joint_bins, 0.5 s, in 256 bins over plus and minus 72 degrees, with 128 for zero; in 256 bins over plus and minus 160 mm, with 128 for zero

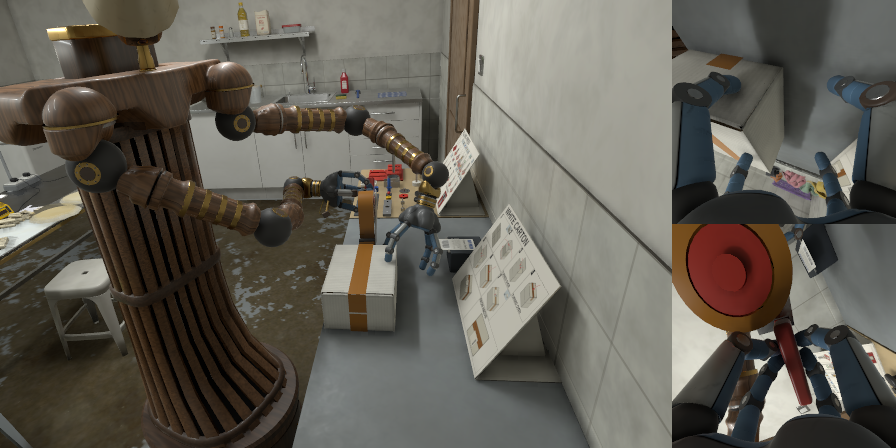R joints -38 58 -89 83 -29 -105 -8, 441 480 988, 96 29 -3, -29 94 -20, 15, tips 0 -13 174, 31 1 177, 21 21 173, -8 0 171. L joints 62 82 -105 92 115 -68 -89, 649 296 849, -13 -52 -85, 31 79 -53, 161, tips 0 89 179, 90 0 179, 0 -91 178, -90 1 179. Torso joints 297. Base. Camera 1067 -782 1544, -47 77 -43, 87 49 -7

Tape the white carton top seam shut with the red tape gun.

123 128 125 118 130 130 122 4 129 128 127 129 123 130 132 128 128 129 133 126 128 128 128 128 128 128 128 190 128 128 128 128 128 128 128 129 127 128 128 128 128 128 128 128
